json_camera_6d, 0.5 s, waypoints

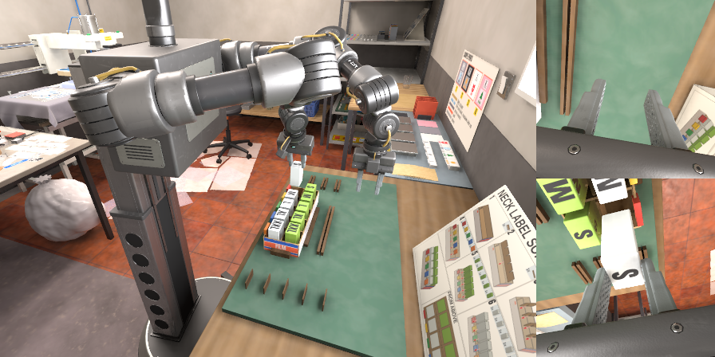R 100 -53 1000, 14 61 78, -94 -16 29, 33. L 300 30 873, 1 86 51, 94 16 -29, 42. Base. Camera 648, -1 -86 -51
{"right": {"position": [0.100, -0.053, 1.000], "rotation": [-0.307, 0.774, -0.554, -0.942, -0.164, 0.293], "gripper": 0.033}, "left": {"position": [0.300, 0.030, 0.873], "rotation": [0.332, -0.484, 0.810, 0.943, 0.158, -0.292], "gripper": 0.042}, "base": [0.000, 0.000, 0.000]}

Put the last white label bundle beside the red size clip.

{"right": {"position": [0.101, -0.018, 1.020], "rotation": [-0.307, 0.773, -0.555, -0.941, -0.158, 0.299], "gripper": 0.000}, "left": {"position": [0.300, 0.030, 0.873], "rotation": [0.332, -0.484, 0.810, 0.943, 0.158, -0.292], "gripper": 0.042}, "base": [0.000, 0.000, 0.000]}
